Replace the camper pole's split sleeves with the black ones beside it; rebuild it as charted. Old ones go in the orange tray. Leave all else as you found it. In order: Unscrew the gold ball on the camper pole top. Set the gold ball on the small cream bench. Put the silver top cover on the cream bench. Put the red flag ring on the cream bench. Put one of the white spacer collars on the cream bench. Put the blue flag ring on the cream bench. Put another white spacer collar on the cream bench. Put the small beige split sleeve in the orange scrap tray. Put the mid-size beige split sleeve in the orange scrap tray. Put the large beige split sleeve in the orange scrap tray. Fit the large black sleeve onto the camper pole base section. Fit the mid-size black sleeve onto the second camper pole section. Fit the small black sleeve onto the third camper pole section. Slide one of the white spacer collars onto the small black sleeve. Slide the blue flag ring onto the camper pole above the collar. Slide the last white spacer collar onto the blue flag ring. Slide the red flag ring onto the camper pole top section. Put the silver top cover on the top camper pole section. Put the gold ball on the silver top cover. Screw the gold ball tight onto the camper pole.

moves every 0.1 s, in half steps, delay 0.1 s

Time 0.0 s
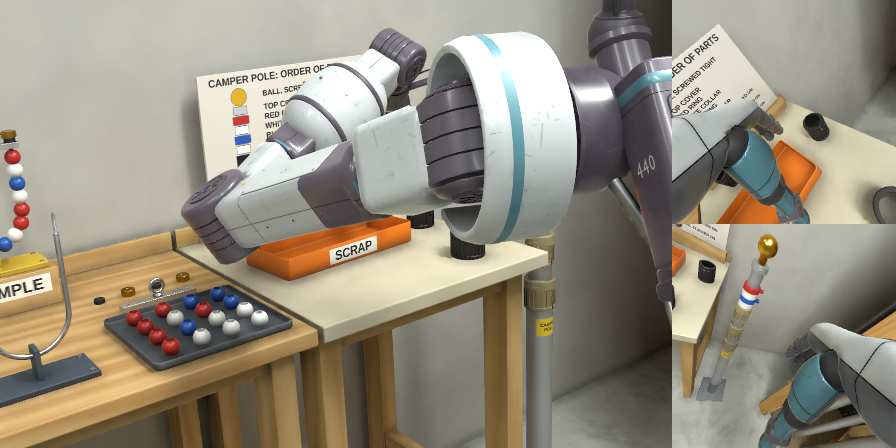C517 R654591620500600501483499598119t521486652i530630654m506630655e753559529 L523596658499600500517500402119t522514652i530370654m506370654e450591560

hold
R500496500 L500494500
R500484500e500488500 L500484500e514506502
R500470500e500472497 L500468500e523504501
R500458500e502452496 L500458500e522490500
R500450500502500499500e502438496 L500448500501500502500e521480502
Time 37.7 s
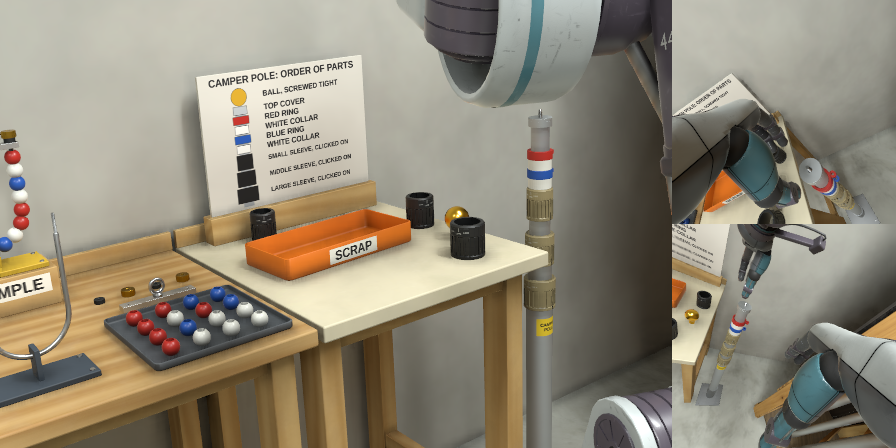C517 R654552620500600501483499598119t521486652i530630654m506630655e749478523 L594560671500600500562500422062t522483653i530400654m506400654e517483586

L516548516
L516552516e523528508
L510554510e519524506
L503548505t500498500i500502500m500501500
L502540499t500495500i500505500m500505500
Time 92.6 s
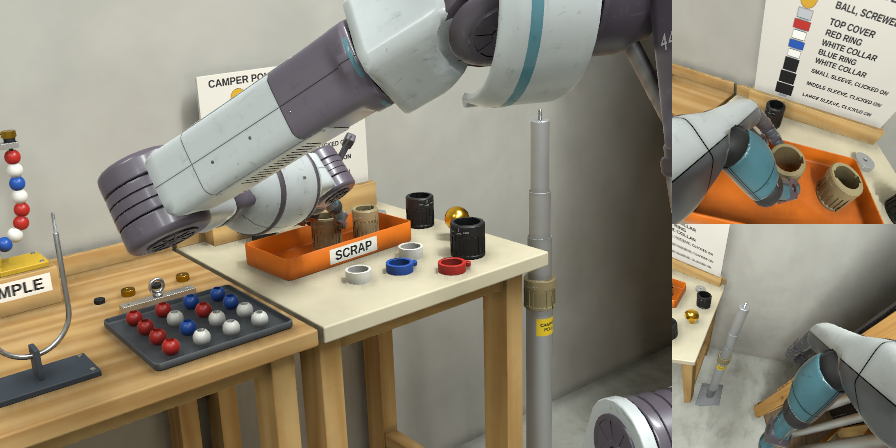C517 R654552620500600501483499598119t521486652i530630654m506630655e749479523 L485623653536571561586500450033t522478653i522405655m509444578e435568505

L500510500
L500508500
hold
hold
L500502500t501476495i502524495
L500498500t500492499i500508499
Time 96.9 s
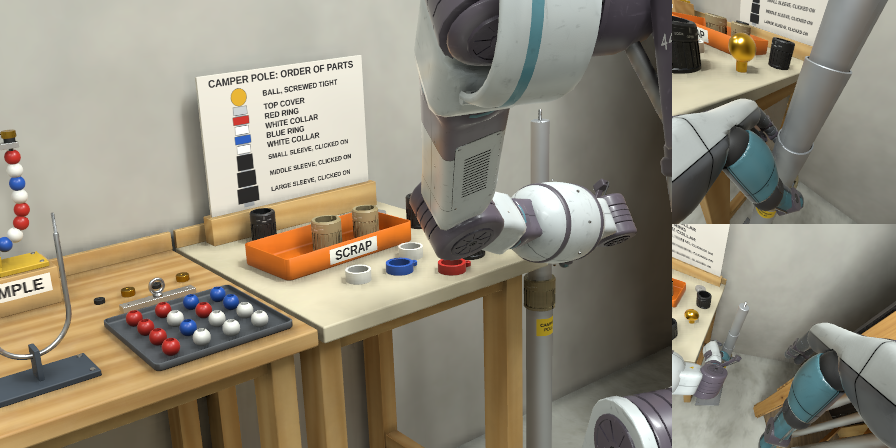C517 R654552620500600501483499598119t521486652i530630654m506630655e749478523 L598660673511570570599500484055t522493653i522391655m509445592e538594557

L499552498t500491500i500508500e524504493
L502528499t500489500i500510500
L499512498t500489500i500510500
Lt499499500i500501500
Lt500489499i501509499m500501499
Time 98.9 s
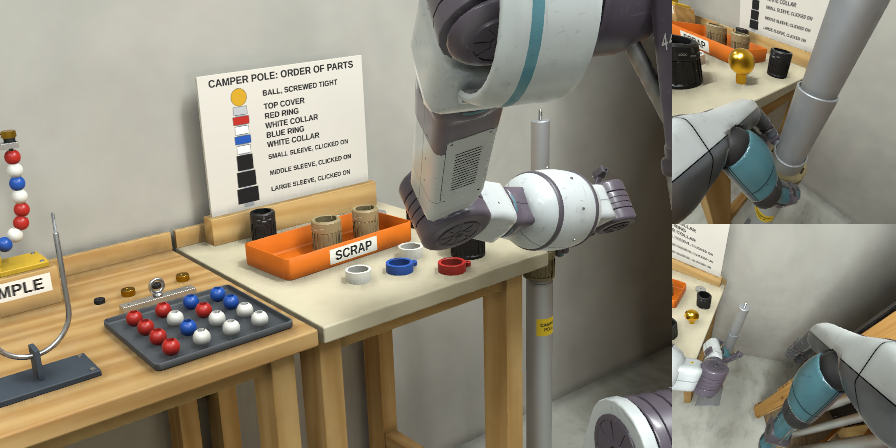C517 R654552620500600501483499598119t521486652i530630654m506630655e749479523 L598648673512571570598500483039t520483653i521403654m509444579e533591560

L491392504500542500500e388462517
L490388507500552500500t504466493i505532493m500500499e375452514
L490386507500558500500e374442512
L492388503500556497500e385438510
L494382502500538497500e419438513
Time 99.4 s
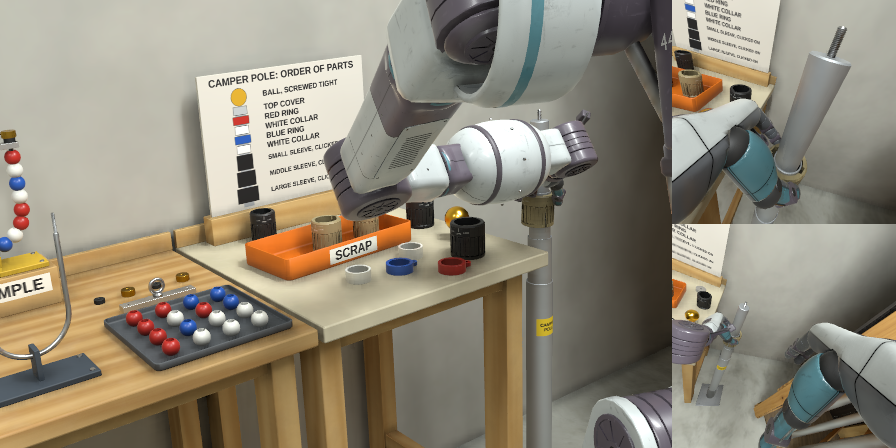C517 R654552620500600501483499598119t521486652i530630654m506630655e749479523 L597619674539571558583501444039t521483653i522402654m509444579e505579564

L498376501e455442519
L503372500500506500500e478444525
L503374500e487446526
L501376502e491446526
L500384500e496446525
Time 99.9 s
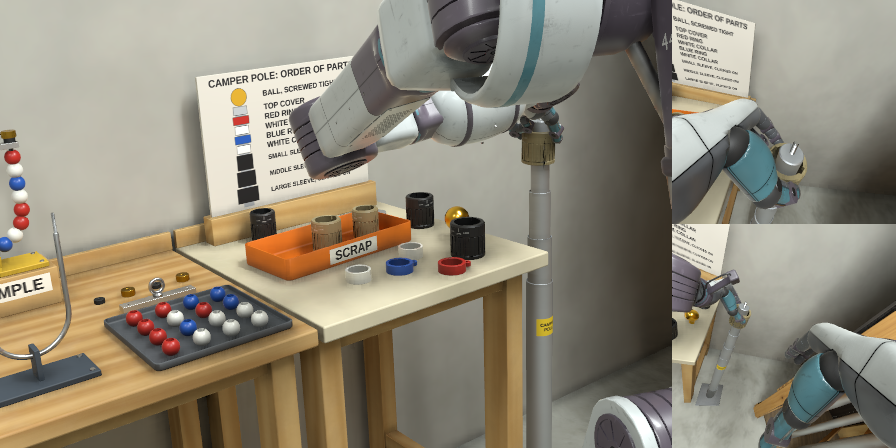C517 R654552620500600501483499598119t521486652i530630654m506630655e749479523 L597586674546571553575500434039t521483653i522402654m509444578e492564570

L498394501e498450521
L497408500t505467493e497456517
L482420495e484462509
L460432491e463468496
L423460480e431484475
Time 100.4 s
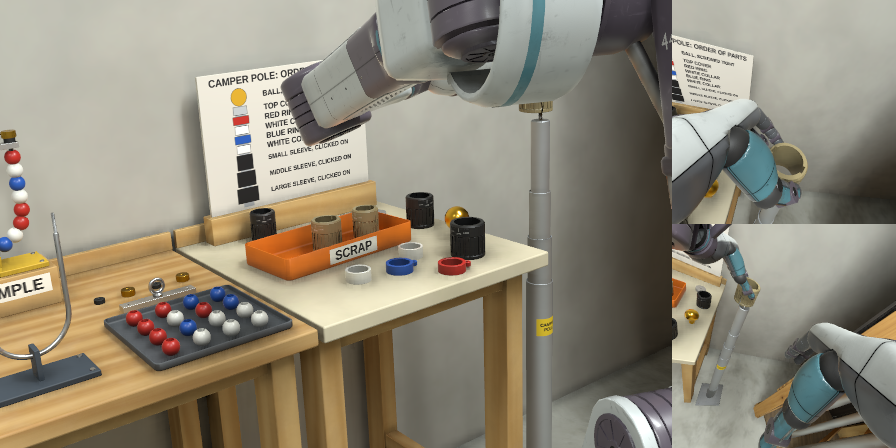C517 R655552620500600501483499598119t521486652i530630654m506630655e749478523 L594560673546571553575500434039t522483653i522402654m509444578e490551575

L390492472500498500500e406500453
L375520468499496498500e398514437
L375534468499494498500e403516431
L379544467500490500500e408516427
L382546467500490500500e415514423
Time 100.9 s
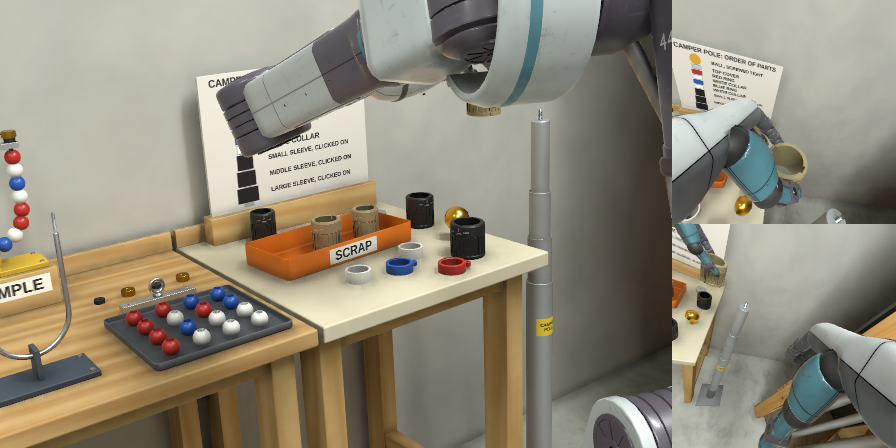C517 R654552620500600501483499598119t521486652i530630654m506630655e749479523 L563562665545571555578500437039t523483653i522402654m509444578e467551561

L382544467500490500500e418510421
L379544467500490500500e423506417
L379548467498490501500e428504414
L381544469500490500500e432496413
L381544466500490500500e436492411
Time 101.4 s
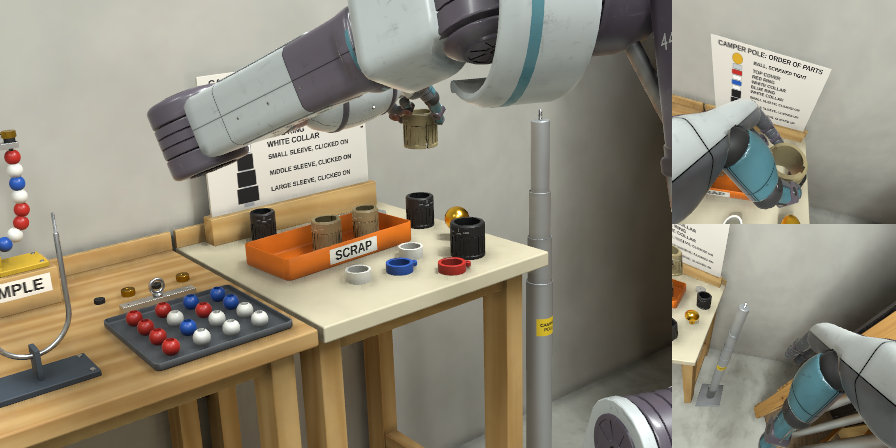C517 R654552620499600501483499598119t521486652i530630654m506630655e750479523 L531574656539571559583500445039t523483653i522402654m509444578e446553539

L381546466498490501500e441490412
L382544467498490501500e447486413
L382544467500490500500e451482415
L379544467500490500500e455480414
L379544467500490500500e460478418
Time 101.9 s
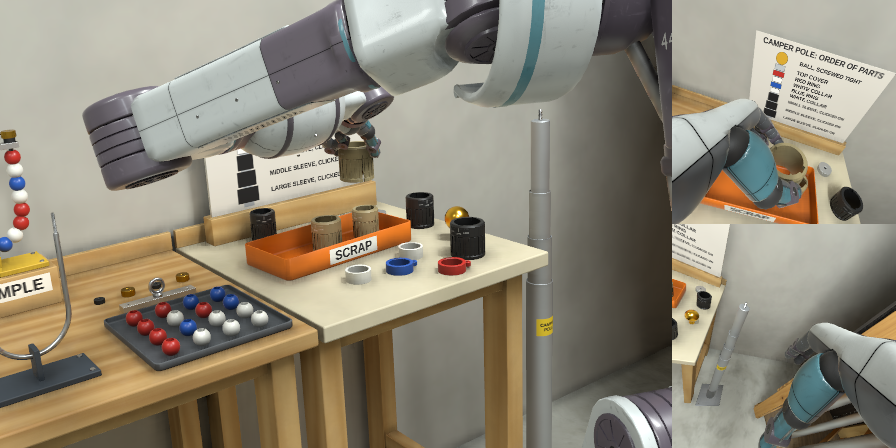C517 R654552620499600501483499598119t521486652i530630654m506630655e749479523 L498587647533571562588500453039t523483653i522402654m509444578e430550514

L381542469500490500500e466474424
L385548468500490500500e472476429
L404550474501490502500e481484445
L429560479
L458568488500496500500
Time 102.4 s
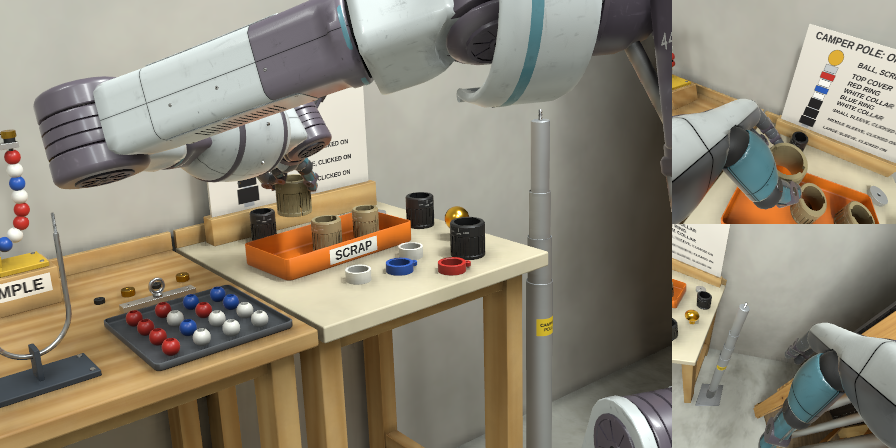C517 R654552620500600501483499598119t521486652i530630654m506630655e749479523 L468600638528571565592500461039t523483653i522402654m509444578e422544495

L478570496
L492574499
L497570500e510526508
L502552499500498500500
L500532500
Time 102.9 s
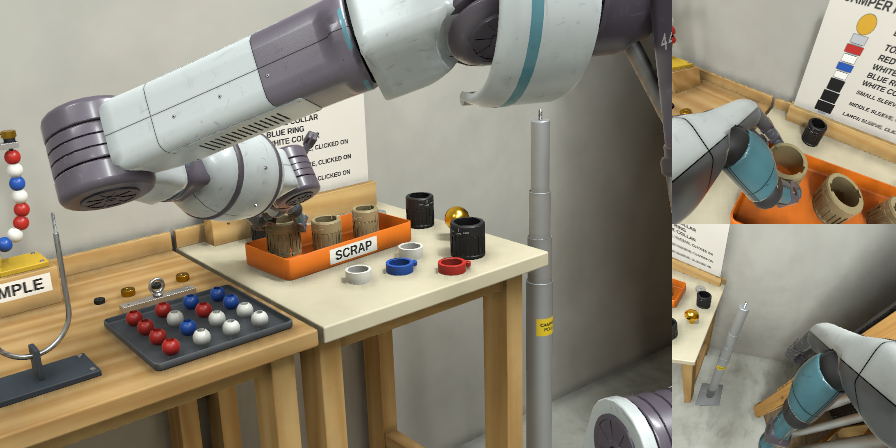C517 R654552620500600501483499598119t521486652i530630654m506630655e749479523 L464619637527571565592500462039t523483653i522402654m509444578e423550493

L502524499
L500522497
hold
L500502500
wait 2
Lt501483498i501516498
L500500500t499500500i500501500
Lt500501500i500499500
hold
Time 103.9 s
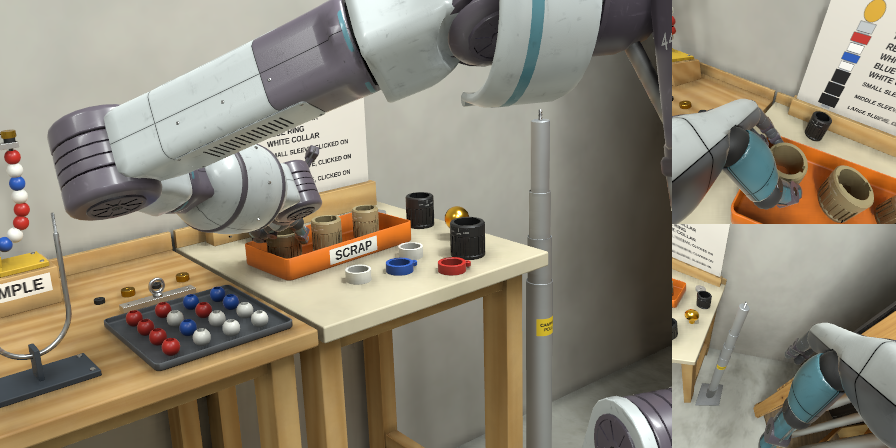C517 R654552620500600501483499598119t521486652i530630654m506630655e749478523 L464624637527571566593500462041t523485653i522401655m509444578e425553493

Lt500501500
Li500499500
Lt500504500i500496500m500500501
L500496500t499508500i500491500m500501506
L495480493t499508500i500490500m500502509
L494462485t499505500i500495500m500502509
L498452480500502500500t499501500m500500507
L510450479500504500500m500499505e485464481
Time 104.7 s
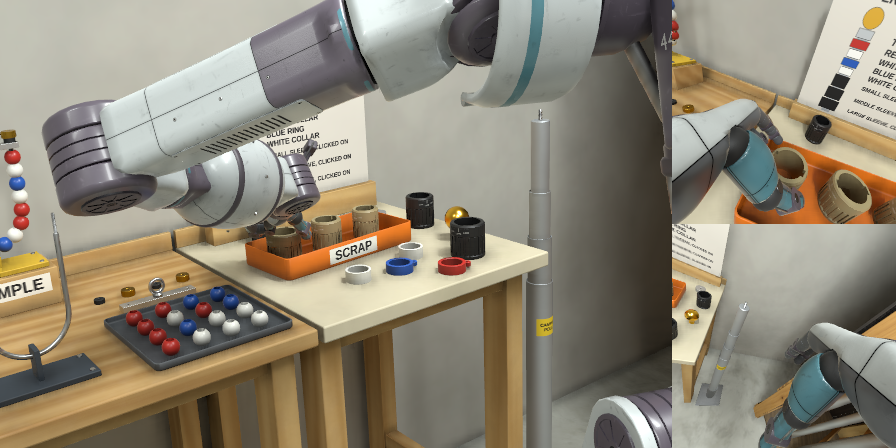C517 R654552620500600501483499598119t521486652i530630654m506630655e749479523 L463620635527571566593500462055t522494653i522390655m509446587e423551491

L537460484500508500500m500499504
L568476489500514500500
L596490491499520498500
L610490494500522500500e510516525
L616492492500522500500e513518532
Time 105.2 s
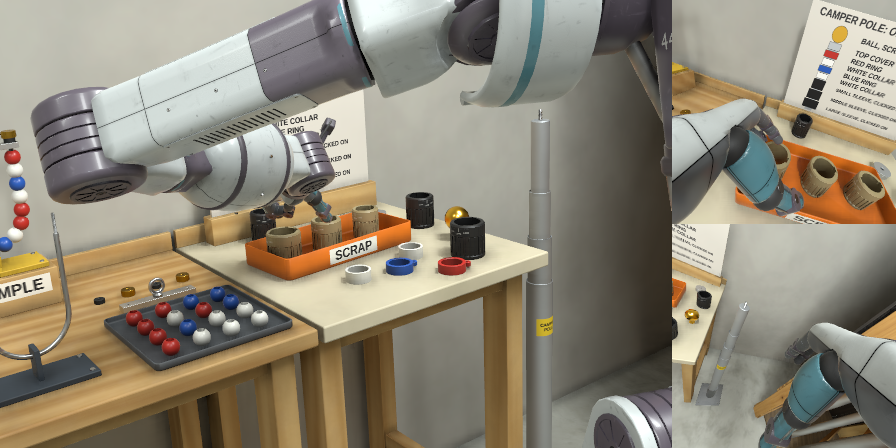C517 R654552620500600501483499598119t521486652i530630654m506630655e749478523 L477611631533571563588500453055t521493653i522390655m509446593e422548490

L619492493500522500500e515522536
L616492492500524500500
L616490495499524498500
L617492494499522498500e522528543
L615492493500522500500e526526548
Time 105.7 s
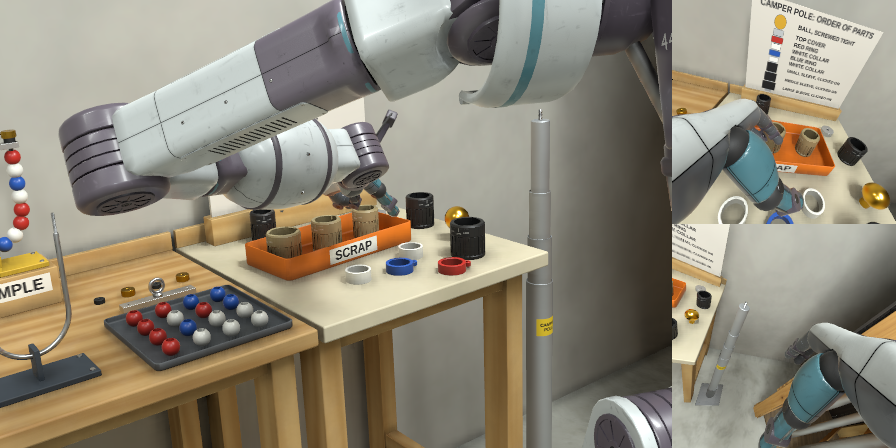C517 R654552620500600501483499598119t521486652i530630654m506630655e749478523 L510609629545571554576500436055t522493653i522391655m509446593e427554500

L608492493500522500500e526524545
L596494494499520498500e526522541
L573496496499514498500e522516531
L548496496502510499500e515512521
L523496498
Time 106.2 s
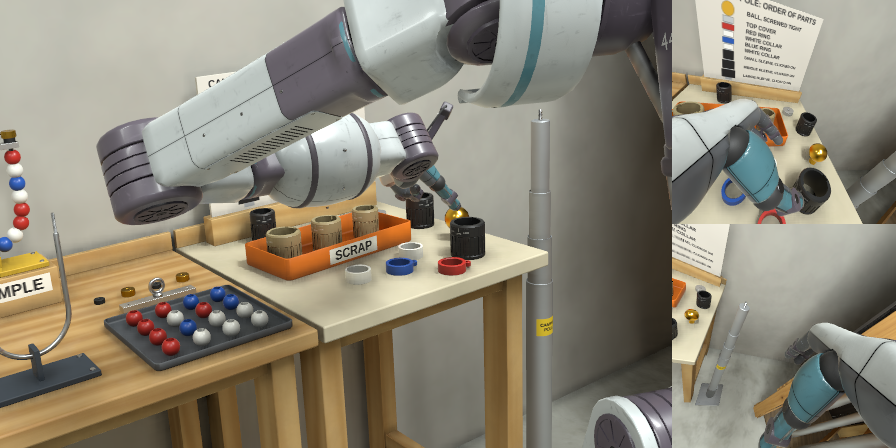C517 R654552620500600501483499598119t521486652i530630654m506630655e749478523 L537607628554571545564500423055t522493653i522391655m509446593e434561512

hold
hold
hold
L500502500
hold
L506510505
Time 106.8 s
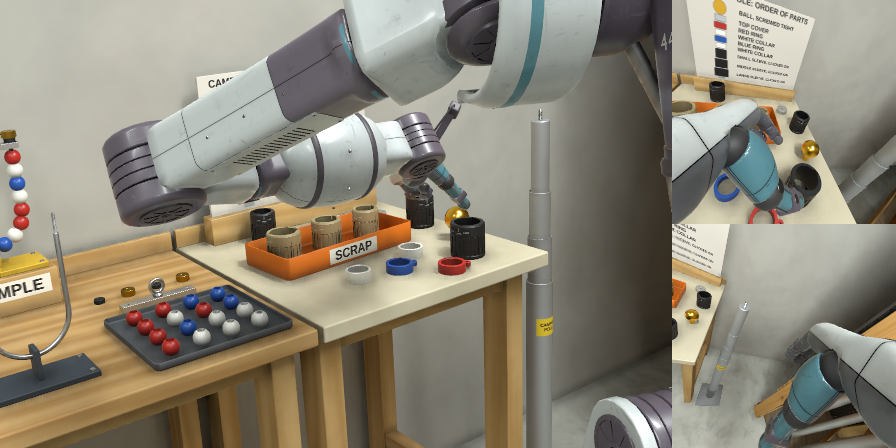C517 R654552620500600501483499598119t521486652i530630654m506630655e749479523 L540606627555571544562500422055t522493653i522391655m509446593e435562513

L516526513
L525542519
L530550525e533532526
L531550527500500500500
L532544524
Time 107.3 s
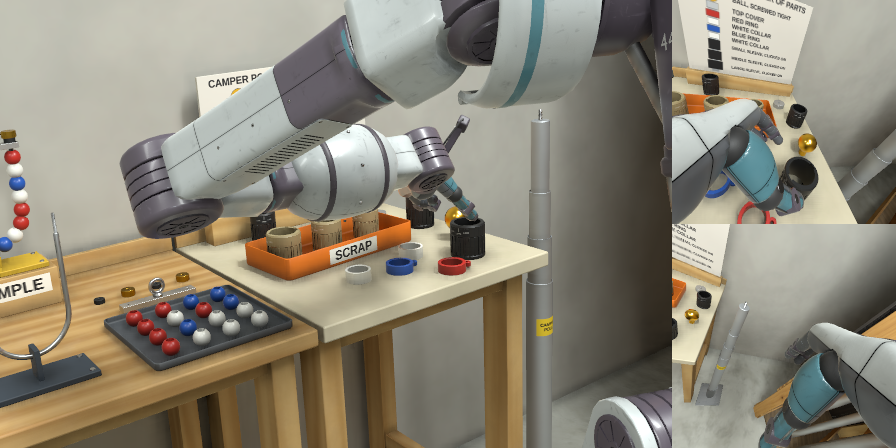C517 R654552620500600501483499598119t521486652i530630654m506630655e749479523 L545614631555571544562500422055t522493653i522391655m509446593e440568517

L529540521t500496500i500504500
L525532519t500493500i500507500
L517522515t500490500i500510500
L509510506t500489500i500511500
Lt500490500i500505500
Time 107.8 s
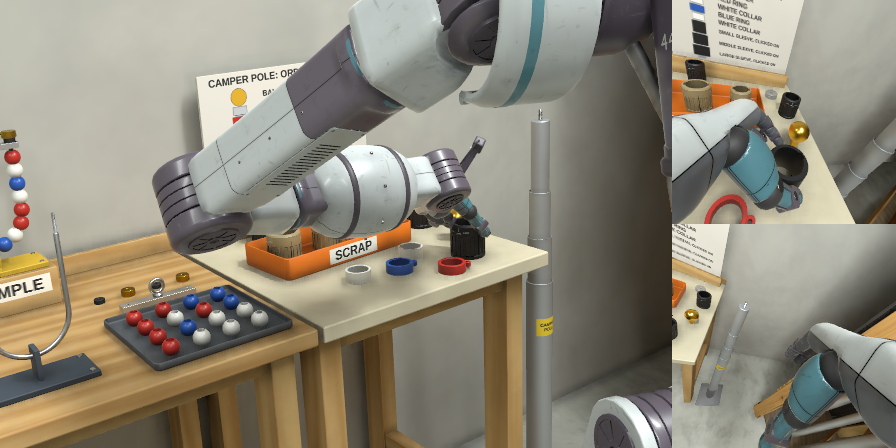C517 R654552620500600501483499598119t521486652i530630654m506630655e749478523 L553624637556571544562500421045t522487653i522397655m509446593e448575522

Lt500494500i500507500m500500499
Lt501483498i502519498m500500496
Lt502472495i504531494
Lt502470494i504531494m500500496
Lt502468493i504533493m500500496
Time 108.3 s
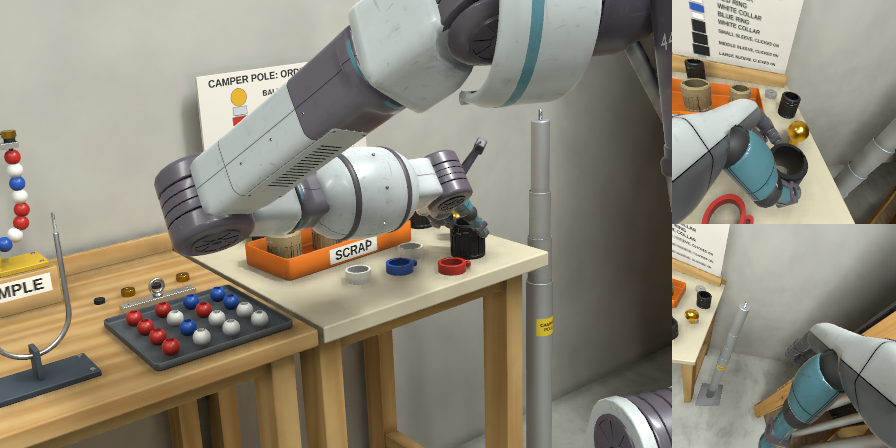C517 R654552620500600501483499598119t521486652i530630654m506630655e749478523 L553624637556571544562500422038t522482653i522402655m509445590e448575522

Lt502468493i504533493m500500496
Lm500500496
Lm500500496
L500490500e496490508
L500468500m500500496e492480510
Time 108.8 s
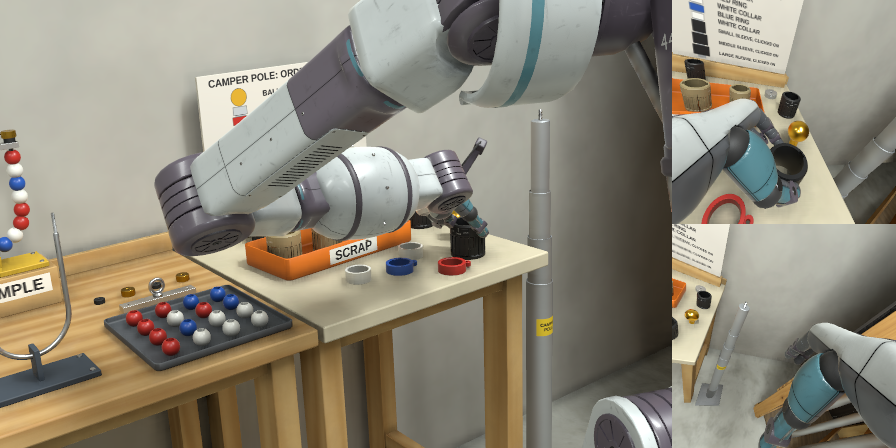C517 R654552620500600501483499598119t521486652i530630654m506630655e749478523 L553624637556571544562500421038t522482653i522402655m509445584e448575522

L502444503e492476513
L507428507500498500500e495474521
L520418511m500499498e506476533
L532408522498496501500e520478550
L545402530498492501500e533480565
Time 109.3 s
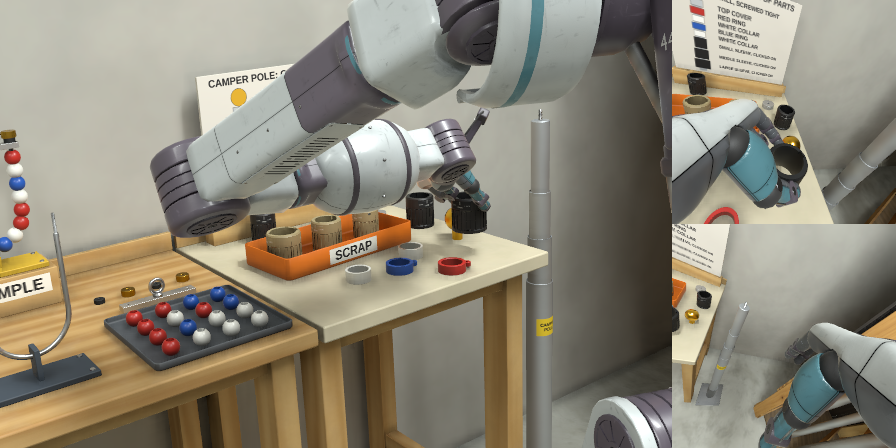C517 R654552620500600501483499598119t521486652i530630654m506630655e749478523 L555609638555570545563500422038t522482653i522402655m509445579e447570527

L553402534500492500500e544480574
L556398534500492500500e551476577
L556398534500490500500e556474580
L554398536500490500500e560470580
L554400536498492501500e564466578
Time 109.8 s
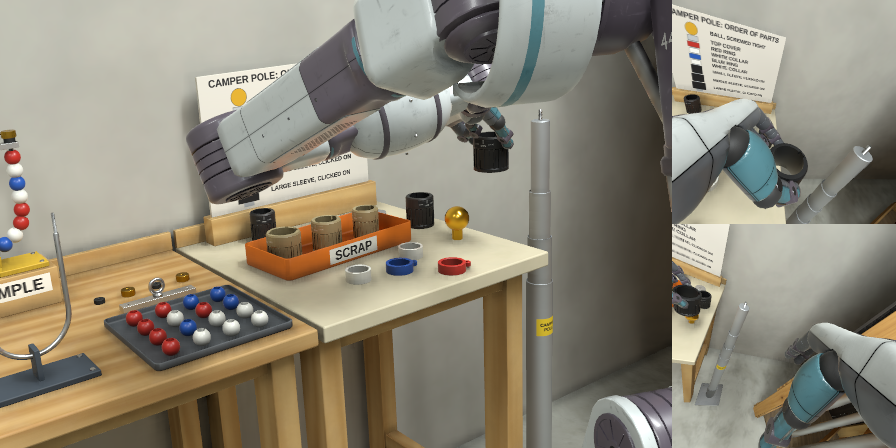C517 R654552620500600501483499598119t521486652i530630654m506630655e749478523 L568581648552570549569500428038t522482653i522402655m509444578e458563547

L553400534501492502500e565460572
L549410529501492502500e562460564
L540426526500492500500e553466551
L528446519e538474537
L515470511500498500500e522484521
